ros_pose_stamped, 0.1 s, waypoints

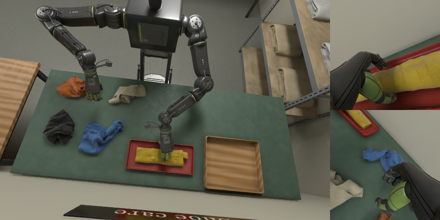R 406 -272 139, -2 0 -100, 99 17 -2, 47, tips 15 16 124, 21 78 125, 4 78 125, -13 78 122, -27 80 109. L 702 126 45, 41 -1 -91, -88 -26 -39, 69, tips 15 -4 124, 24 -89 125, 6 -89 125, -10 -41 64, -22 -40 58. Base. Camera 777 70 1005, -34 5 -94, -9 99 8
right_pose: {position: {x: 0.4058, y: -0.2722, z: 0.1387}, orientation: {x: -0.645, y: -0.764, z: 0.006, w: 0.006}}
right_gripper: {position: 0.0472}
right_thumb: {thumb_x: 0.0151, thumb_y: 0.0157, thumb_z: 0.1241}
right_index: {index_x: 0.0211, index_y: 0.0777, index_z: 0.1252}
right_middle: {middle_x: 0.0044, middle_y: 0.0780, middle_z: 0.1253}
right_ring: {ring_x: -0.0126, ring_y: 0.0778, ring_z: 0.1217}
right_little: {little_x: -0.0271, little_y: 0.0801, little_z: 0.1095}
left_pose: {position: {x: 0.7024, y: 0.1260, z: 0.0454}, orientation: {x: -0.776, y: 0.595, z: -0.170, w: 0.124}}
left_gripper: {position: 0.0693}
left_thumb: {thumb_x: 0.0149, thumb_y: -0.0042, thumb_z: 0.1243}
left_index: {index_x: 0.0236, index_y: -0.0885, index_z: 0.1254}
left_middle: {middle_x: 0.0059, middle_y: -0.0885, middle_z: 0.1250}
left_ring: {ring_x: -0.0101, ring_y: -0.0412, ring_z: 0.0643}
left_little: {little_x: -0.0218, little_y: -0.0402, little_z: 0.0583}
base: {forward: 0.0000, left: 0.0000, turn_left: 0.000}

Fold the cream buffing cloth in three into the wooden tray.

right_pose: {position: {x: 0.4057, y: -0.2715, z: 0.1391}, orientation: {x: -0.641, y: -0.767, z: 0.004, w: 0.002}}
right_gripper: {position: 0.0475}
right_thumb: {thumb_x: 0.0150, thumb_y: 0.0154, thumb_z: 0.1236}
right_index: {index_x: 0.0211, index_y: 0.0784, index_z: 0.1254}
right_middle: {middle_x: 0.0044, middle_y: 0.0781, middle_z: 0.1254}
right_ring: {ring_x: -0.0126, ring_y: 0.0776, ring_z: 0.1220}
left_pose: {position: {x: 0.7024, y: 0.1260, z: 0.0461}, orientation: {x: -0.777, y: 0.596, z: -0.163, w: 0.118}}
left_thumb: {thumb_x: 0.0150, thumb_y: -0.0048, thumb_z: 0.1243}
left_index: {index_x: 0.0238, index_y: -0.0887, index_z: 0.1256}
left_middle: {middle_x: 0.0057, middle_y: -0.0883, middle_z: 0.1249}
left_ring: {ring_x: -0.0101, ring_y: -0.0410, ring_z: 0.0658}
left_little: {little_x: -0.0215, little_y: -0.0402, little_z: 0.0585}
base: {forward: 0.0001, left: 0.0000, turn_left: 0.000}
